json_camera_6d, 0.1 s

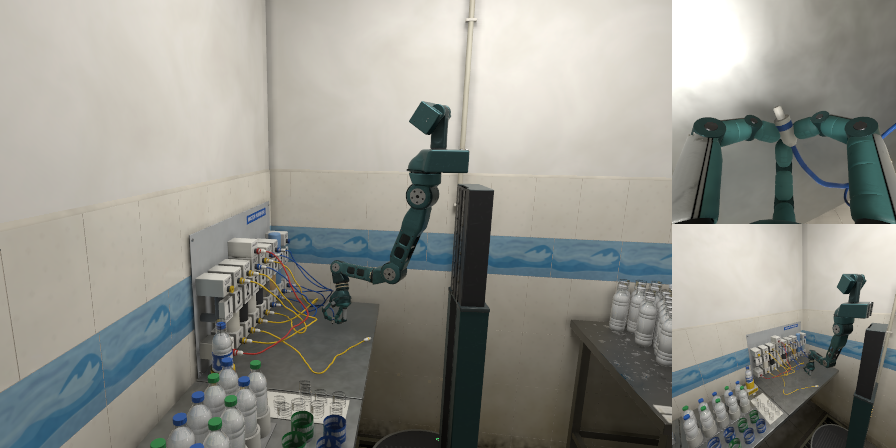R -9 436 1890, -28 92 27, -56 -38 73, 12, tips 0 -13 135, 16 9 137, -10 6 134. Base. Camera 849, 1 -98 -20
{"arm": {"position": [-0.009, 0.436, 1.890], "rotation": [-0.778, -0.054, -0.625, -0.563, -0.380, 0.734], "gripper": 0.012, "thumb": [0.000, -0.013, 0.135], "index": [0.016, 0.009, 0.137], "middle": [-0.010, 0.006, 0.134]}, "base": [0.000, 0.000, 0.000]}

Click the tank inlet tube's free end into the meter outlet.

{"arm": {"position": [0.008, 0.425, 1.867], "rotation": [-0.903, -0.141, -0.405, -0.337, -0.352, 0.873], "gripper": 0.000, "thumb": [0.000, 0.001, 0.124], "index": [-0.010, -0.006, 0.115], "middle": [0.010, -0.006, 0.117]}, "base": [0.000, 0.000, 0.000]}
